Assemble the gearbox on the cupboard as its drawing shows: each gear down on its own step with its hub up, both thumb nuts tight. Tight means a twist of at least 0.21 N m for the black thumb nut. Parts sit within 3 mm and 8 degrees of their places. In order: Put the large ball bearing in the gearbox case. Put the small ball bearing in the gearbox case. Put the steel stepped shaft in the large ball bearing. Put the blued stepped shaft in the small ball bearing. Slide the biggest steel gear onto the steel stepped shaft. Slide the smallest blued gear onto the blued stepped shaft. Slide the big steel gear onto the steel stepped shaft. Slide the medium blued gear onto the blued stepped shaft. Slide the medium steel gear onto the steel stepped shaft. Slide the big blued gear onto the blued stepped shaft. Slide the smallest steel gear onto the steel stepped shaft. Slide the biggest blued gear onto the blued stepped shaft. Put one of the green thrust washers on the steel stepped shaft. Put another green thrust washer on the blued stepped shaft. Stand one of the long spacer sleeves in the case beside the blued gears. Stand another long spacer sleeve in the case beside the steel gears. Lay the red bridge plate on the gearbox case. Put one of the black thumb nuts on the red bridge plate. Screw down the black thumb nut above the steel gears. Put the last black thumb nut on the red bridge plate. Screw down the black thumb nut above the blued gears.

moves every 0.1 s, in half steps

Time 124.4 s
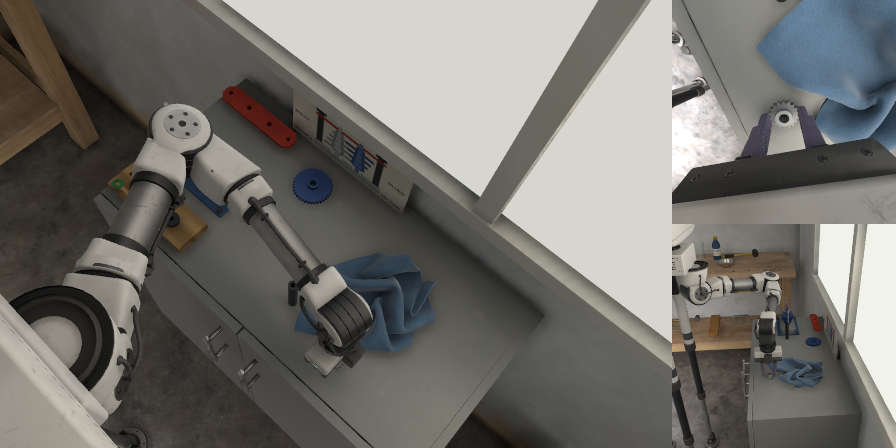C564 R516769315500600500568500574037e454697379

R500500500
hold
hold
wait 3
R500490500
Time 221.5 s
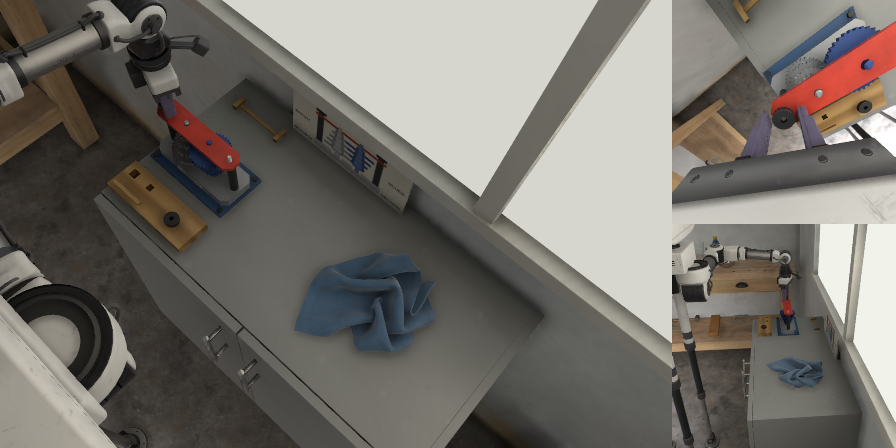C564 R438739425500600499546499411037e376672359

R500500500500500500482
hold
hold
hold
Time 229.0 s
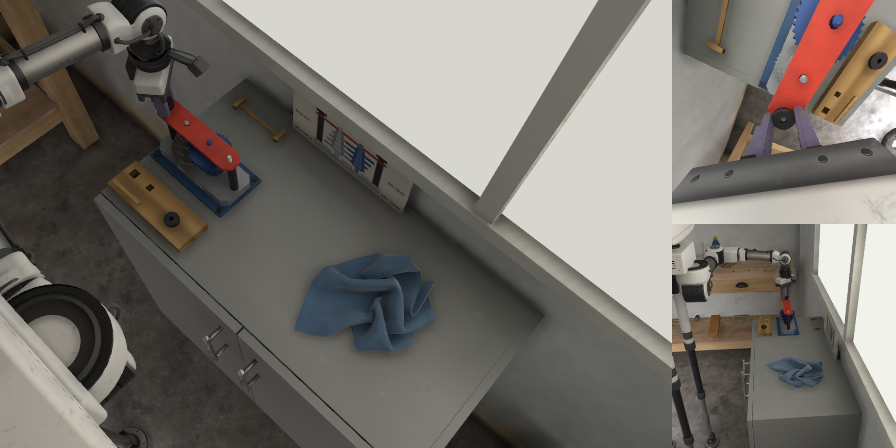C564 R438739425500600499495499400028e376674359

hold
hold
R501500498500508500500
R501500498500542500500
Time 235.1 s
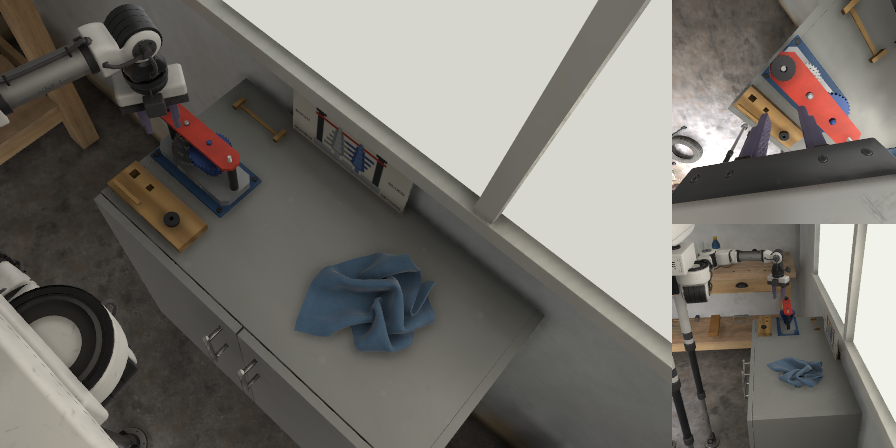C564 R439735410500600500595500532040e369678352

R502510473500460500500
R502512470500462500500
R503514469500462500500e488500487
R503514466498460499500e490494487
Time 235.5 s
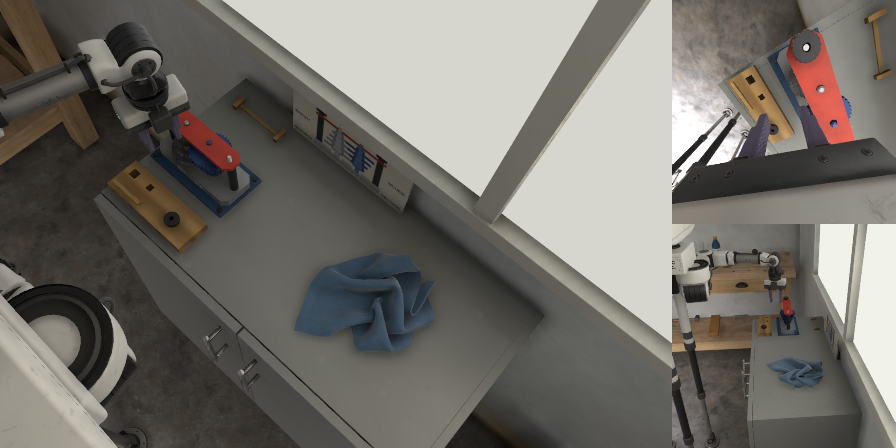C564 R440737403500600500582500557041e366679350

R503516466498460499500e490496487
R503516466500460500500e490504487
R505512467500462500500
R503514469500462500500
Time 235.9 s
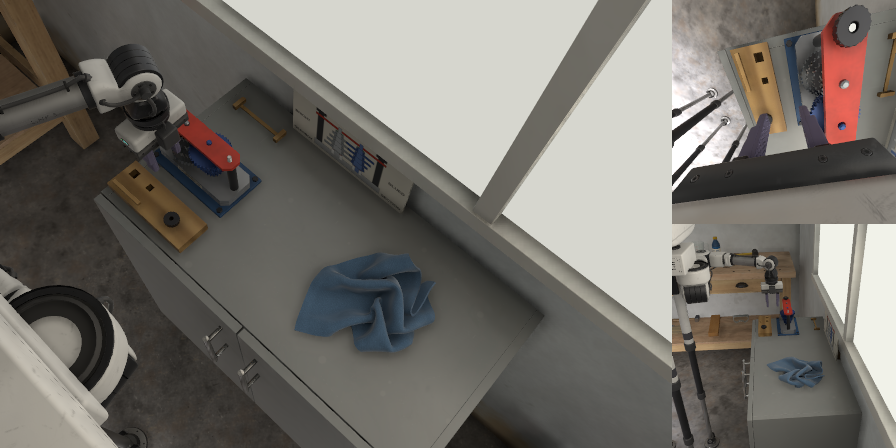C564 R440740396500600500562500578041e364679347

R502512473500460500500
R502512473500460500500
R502512476500460500500
R501512477498462499500
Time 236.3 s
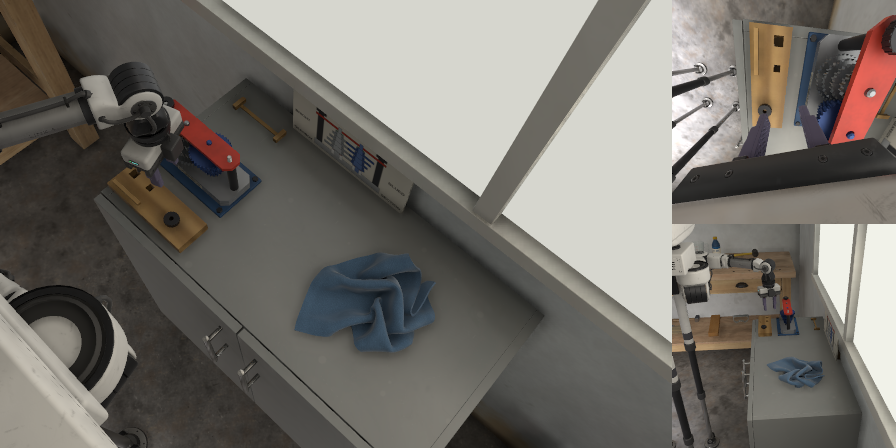C564 R441743391500600501537499593041e362680345

R501512480498462499500e495498493
R503512481500460500500
R502510483500460500500
R502512483500462500500
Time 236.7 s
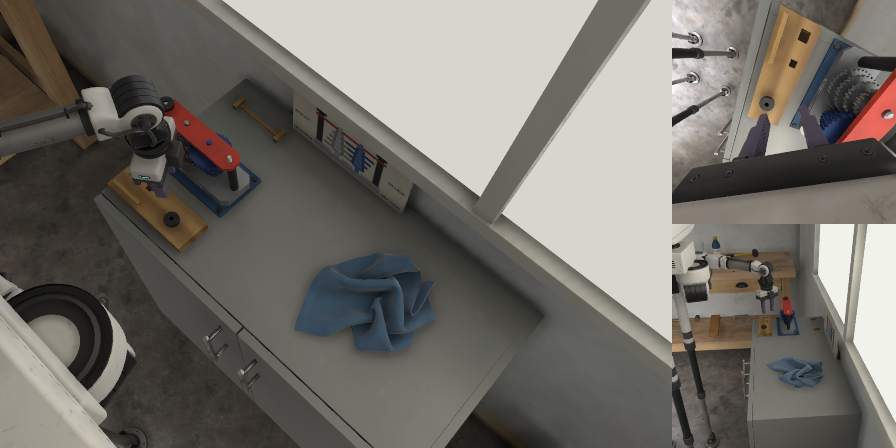C564 R441745387500600500509500600041e361680343

R502518476500470500500
R503528466500478500500
R503542463500488500500
R503552466
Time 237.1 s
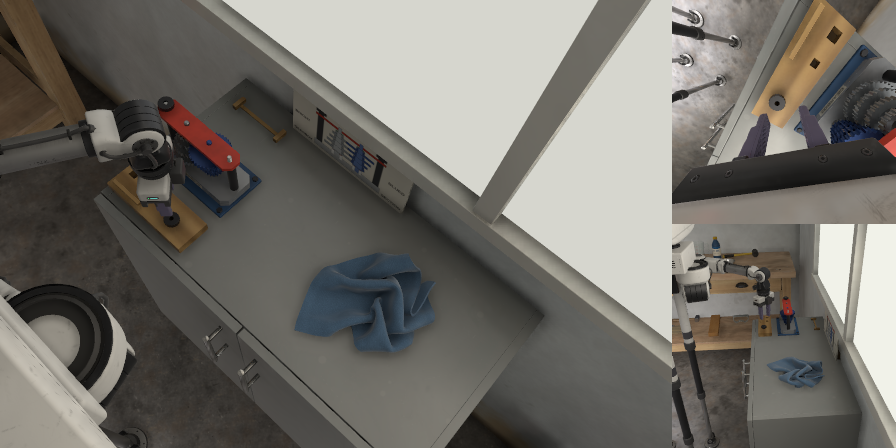C564 R441750381500600501495499600041e360684341

R503546479e500520497
R501532493e500506500
R498516499e500502500
hold
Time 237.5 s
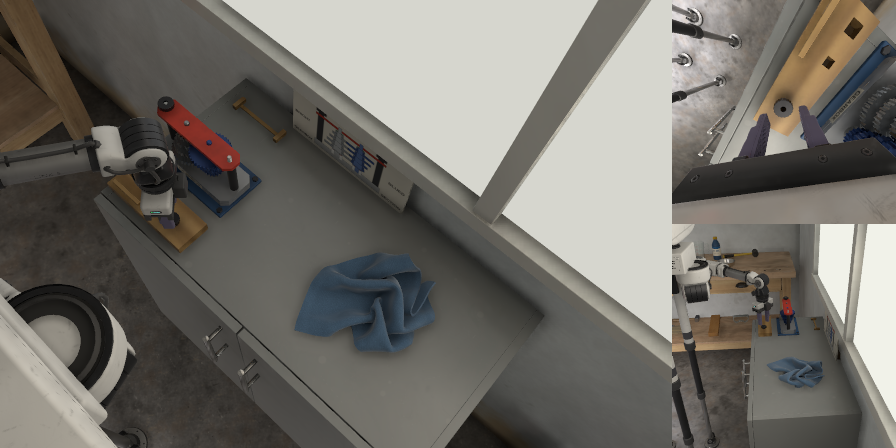C564 R441758378500600500495500600041e359686341

R500500500
hold
hold
R500514500
R500528500
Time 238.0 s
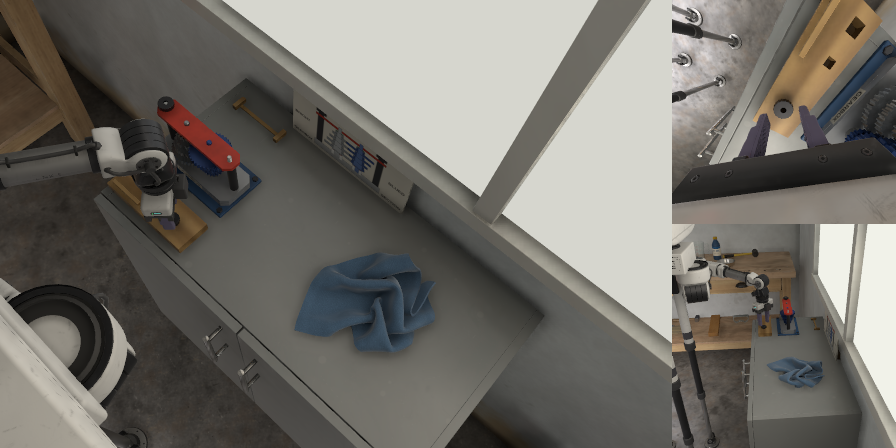C564 R441759378500600500495500600041e359687341

R498534499
R497530500
R497520500
R500508500
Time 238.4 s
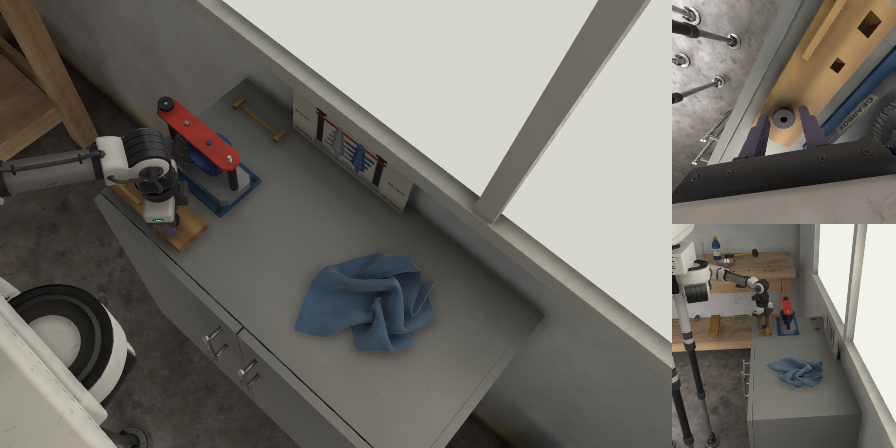C564 R441765378500600500495500600041e359690341

hold
R500500500500500500460
R500500500500500500460
R500500500500500500460
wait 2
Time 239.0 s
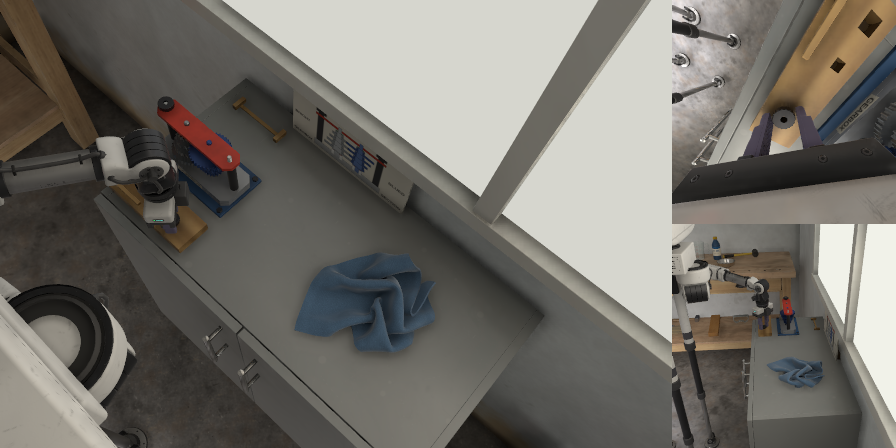C564 R441765378500600500495500600028e359690341

R500500500500500500472
hold
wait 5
R500490500
R502478501
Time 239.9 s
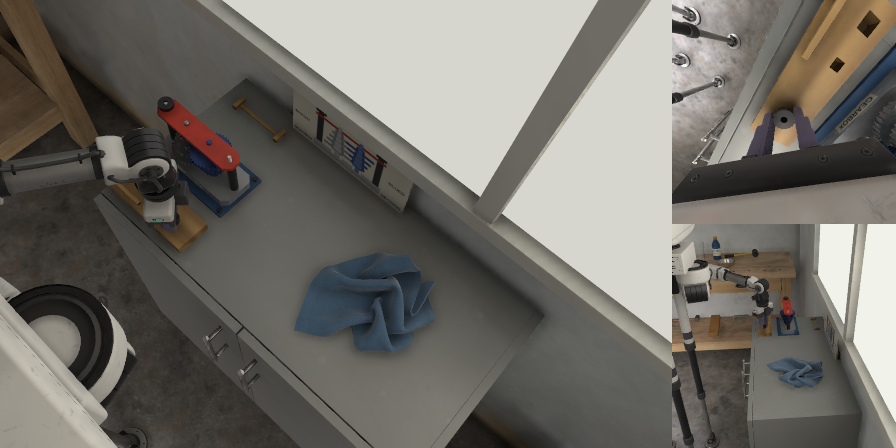C564 R441764378500600500495500600027e359690341

R510460506
R521448513500498500500
R523452517500486500500
R521464515500472500500
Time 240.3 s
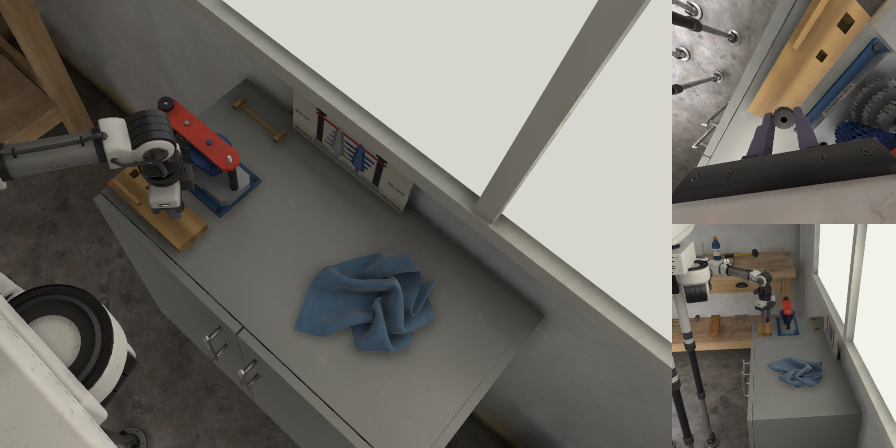C564 R445754381500600500488500599027e361686344

R518472513500464500500e513488522
R516476511500462500500e513488519
R518478513500462500500
R521476515498462499500
